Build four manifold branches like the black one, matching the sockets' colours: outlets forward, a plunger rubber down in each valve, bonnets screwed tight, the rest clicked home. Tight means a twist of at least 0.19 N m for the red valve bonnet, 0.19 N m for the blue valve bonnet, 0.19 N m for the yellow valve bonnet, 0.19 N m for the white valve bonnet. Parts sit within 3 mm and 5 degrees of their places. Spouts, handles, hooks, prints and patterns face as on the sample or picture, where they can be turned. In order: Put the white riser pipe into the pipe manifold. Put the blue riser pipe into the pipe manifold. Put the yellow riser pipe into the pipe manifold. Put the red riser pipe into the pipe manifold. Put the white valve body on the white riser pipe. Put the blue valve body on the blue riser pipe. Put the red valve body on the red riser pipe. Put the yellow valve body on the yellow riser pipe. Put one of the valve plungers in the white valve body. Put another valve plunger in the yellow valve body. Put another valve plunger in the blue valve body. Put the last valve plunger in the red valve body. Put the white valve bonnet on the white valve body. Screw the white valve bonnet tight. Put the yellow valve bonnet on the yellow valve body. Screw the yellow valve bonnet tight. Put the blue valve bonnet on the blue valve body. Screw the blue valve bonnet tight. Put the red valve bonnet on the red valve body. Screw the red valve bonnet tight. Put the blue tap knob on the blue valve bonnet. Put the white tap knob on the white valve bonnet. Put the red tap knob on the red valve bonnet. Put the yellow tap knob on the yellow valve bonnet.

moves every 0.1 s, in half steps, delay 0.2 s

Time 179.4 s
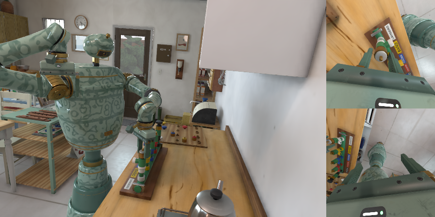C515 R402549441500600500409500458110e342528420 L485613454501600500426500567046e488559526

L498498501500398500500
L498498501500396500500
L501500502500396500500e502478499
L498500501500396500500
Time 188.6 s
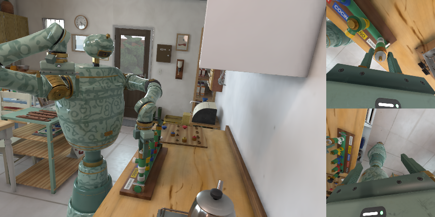C515 R402549441500600500409500458110e342528421 L485613454500600501545500411036e488547526

hold
L500500500500508500500
L500500500500546500500
L500500500500586500500
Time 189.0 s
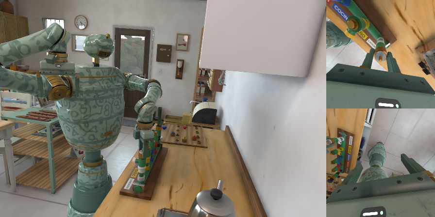C515 R402549441500600500409500458110e342528421 L485613454500600501542500409036e488547526

L500500500500604500500
L498500501501608502500
L498500501501608502500
L499500503500608500500e502512499
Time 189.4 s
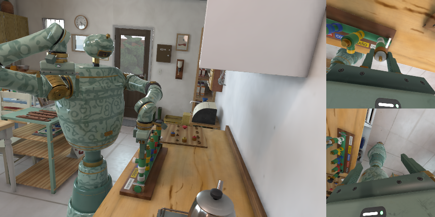C515 R402549441500600500409500458110e342528421 L485613454500600501470501405036e489551526

L499500503500608500500
L501500502500606500500
L501500502500606500500
L501500502500608500500
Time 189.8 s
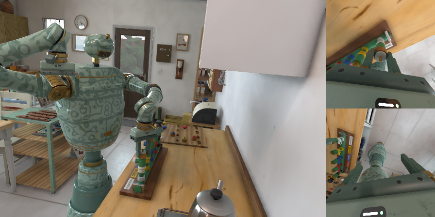C515 R402549441500600500409500458110e342528421 L484613454500600500410500457036e489554526

L501500502500610500500
L501500502500608500500
L501500502500608500500
L501500502500608500500
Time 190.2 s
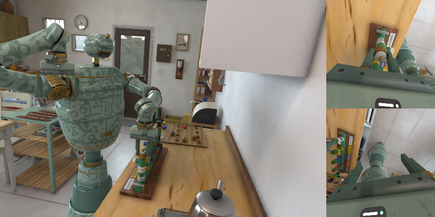C515 R402549441500600500409500458110e342528421 L484613454500600500407500537036e489559526

L503500501500608500500e496508500
L503500501500608500500
L503500501500608500500
L503500501500608500500
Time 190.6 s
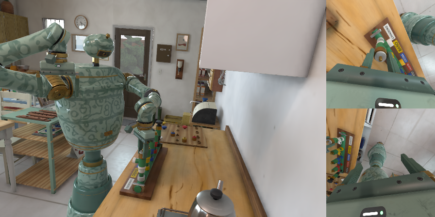C515 R402549441500600500409500458110e342528421 L484613454500600500465500593036e488561526

L503500501500608500500
L503502501500608500500
L503502501500608500500
L503502501500608500500
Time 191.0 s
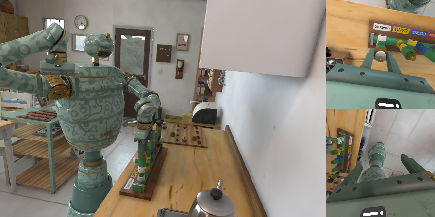C515 R402549441500600500409500458110e342528421 L484613454500600500545500589036e486564526

L503502501500608500500
L502502499500608500500
L502502499500608500500
L502502499500606500500
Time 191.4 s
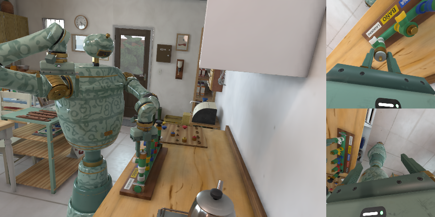C515 R402549441500600500409500458110e342528420 L484613454500600500596500527036e485567526

L502502499500606500500e498504501
L502502499500600500500
L502502499500562500500
L502502499500522500500
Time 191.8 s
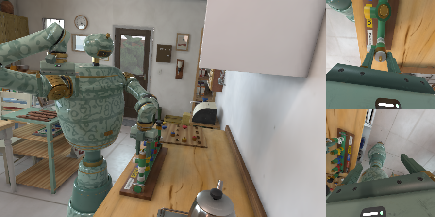C515 R402549441500600500409500458110e342528420 L484613454500600501586500450036e484568526

hold
hold
L502502499500498500510
hold
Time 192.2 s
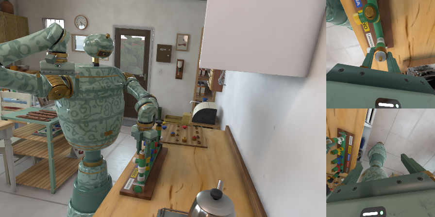C515 R402549441500600500409500458110e342528420 L484613454500600501581500441036e484568526

hold
hold
L496498502500492500500
L498498501499456498500
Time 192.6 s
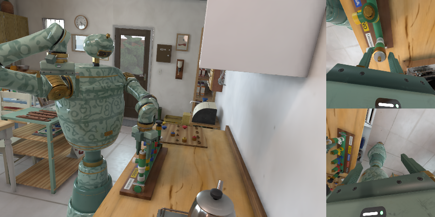C515 R402549441500600500409500458110e342528420 L485614454500600501581501442046e484568526

L500498500499416498500
L501498502498396501500
L499498503498394501500
L498500501500394500500
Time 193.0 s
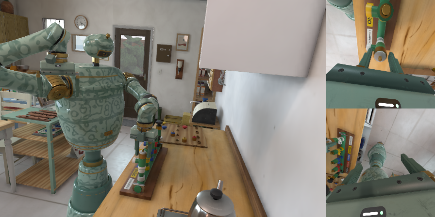C515 R402549441500600500409500458110e342528420 L485614454500600500600500492046e485567526

L500498500500392500500
L500498500500394500500
L498500501500394500500
L499500503500394500500
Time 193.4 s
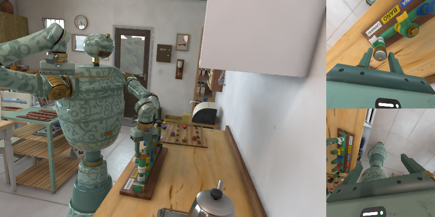C515 R402549441500600500409500458110e342528420 L485613454500600500574500567046e486566526

L501498502500394500500e507482501
L500498500500394500500
L500498500500394500500
L498500501500394500500
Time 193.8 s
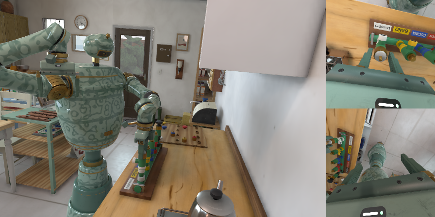C515 R402549441500600500409500458110e342528420 L485613454501600500503500600046e487562526

L501498502500394500500
L501498502500394500500
L498498501500394500500
L498498501500392500500
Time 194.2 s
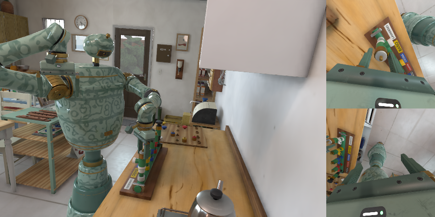C515 R402549441500600500409500458110e342528420 L485614454501600500429500571046e488560526

L498498501500394500500
L501500502500394500500
L500500500498394501500e504480500
L500498500498394501500
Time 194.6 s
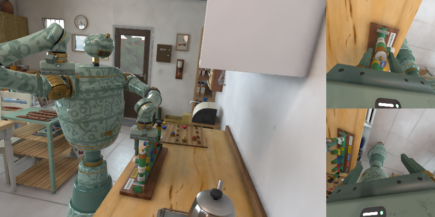C515 R402549441500600500409500458110e342528420 L485613454501600501400501496046e488557526

L499498503500402500500
L499500503501438502500
L500498500
L500498500500498500500
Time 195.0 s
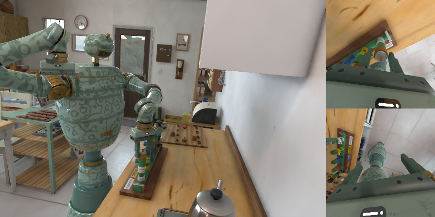C515 R402549441500600500409500458110e342528420 L485613454500600500424500435046e489554526

L498498501500500500495
hold
L501500502500502500495
L501500502
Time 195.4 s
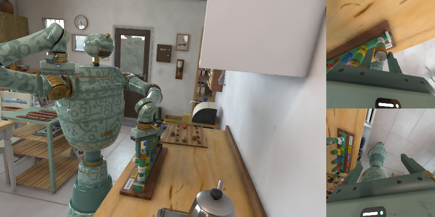C515 R402549441500600500409500458110e342528420 L484613454500600500425500434041e489554526

L501500502500500500495
hold
L501500502500508500500
L501500502500546500500
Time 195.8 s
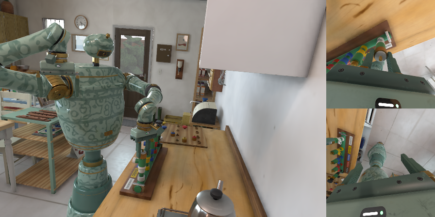C515 R402549441500600500409500458110e342528421 L484613454500600500425500434036e489554526

L501500502500586500500
L501502502500604500500
L501502502500608500500
L501502502500610500500
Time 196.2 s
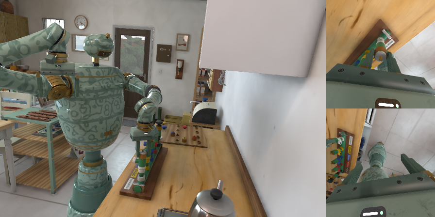C515 R402549441500600500409500458110e342528420 L484613454500600501401500483036e488556526

L501502502500602500500
L501502502500562500500
L501502502500520500500
L503502501500504500500
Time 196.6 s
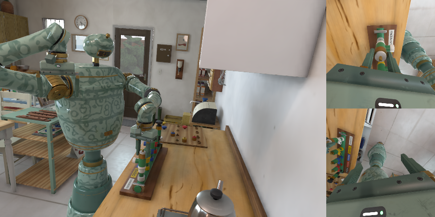C515 R402549441500600500409500458110e342528420 L484613454500600501413500549036e488559526

hold
hold
L501502502500540500500
L503502501500582500500e501506502
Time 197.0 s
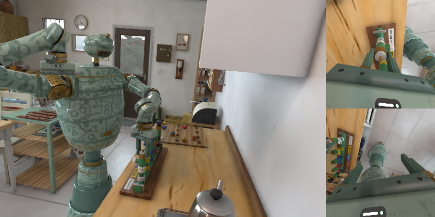C515 R402549441500600500409500458110e342528420 L484613454500600501414500551036e488559526

L503502501500596500500
L503502501500598500500
L503502501500600500500
L503502501500592500500
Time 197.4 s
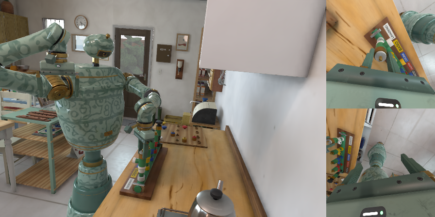C515 R402549441500600500409500458110e342528421 L484613454500600500465500594036e488561526

L503502501500556500500
hold
L503502501500502500500
hold
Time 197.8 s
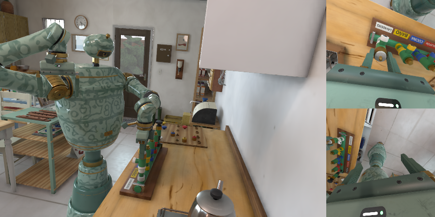C515 R402549441500600500409500458110e342528421 L484613454500600500509500600036e487563526

L503502501500506500500
L503502501500542500500
L503502501500578500500
L503502501500594500500
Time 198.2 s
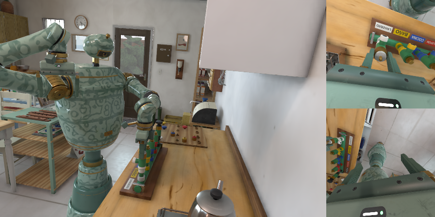C515 R402549441500600500409500458110e342528421 L484613454500600500524500597036e487564526

L503502501500598500500
L503502501500598500500
L503502501500592500500
L502502499500556500500
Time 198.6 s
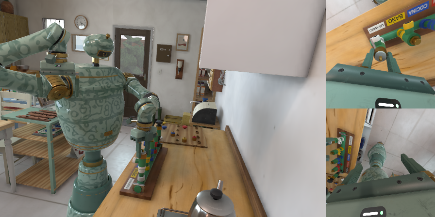C515 R402549441500600500409500458110e342528421 L484613454500600500583500556036e486566526

L502502499500520500500
hold
hold
L503502501500516500500
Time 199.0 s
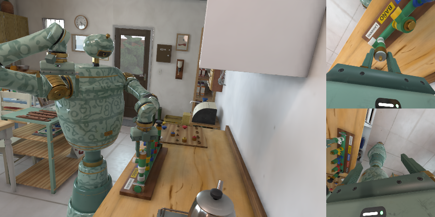C515 R402549441500600500409500458110e342528421 L484614454500600500594500533036e485567526

L503502501500530500500
L502502499500522500500
hold
hold
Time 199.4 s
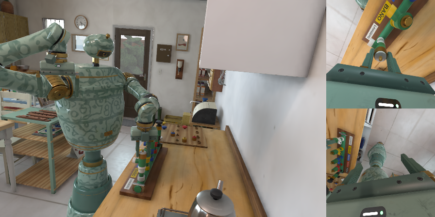C515 R402549441500600500409500458110e342528421 L484614454500600500598500519036e485567526

hold
L502502499500516500500
L502502499500532500500
L502502499500522500500
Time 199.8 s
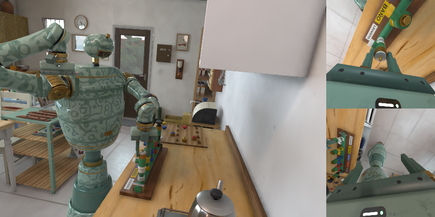C515 R402549441500600500409500458110e342528421 L484614454500600500599500513036e485568526

hold
L502502499500500500500
hold
L502502499500500500517
hold
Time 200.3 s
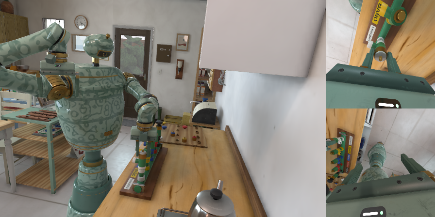C515 R402549441500600500409500458110e342528421 L484614454500600500600500503036e485568526

hold
L498498501
hold
hold
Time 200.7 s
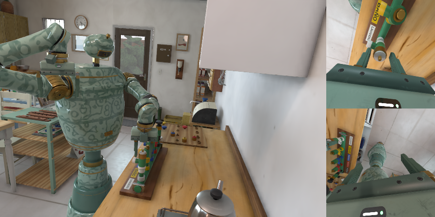C515 R402549441500600500409500458110e342528420 L485614454500600500600500503053e485568526

hold
L501500502500500500495
hold
L498498501500500500495
hold
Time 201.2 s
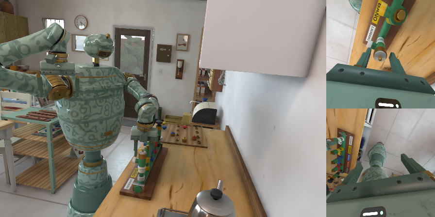C515 R402549441500600500409500458110e342528421 L485614454500600500600500503048e485568526

L500500500500500500495
hold
L501500502500500500495
hold
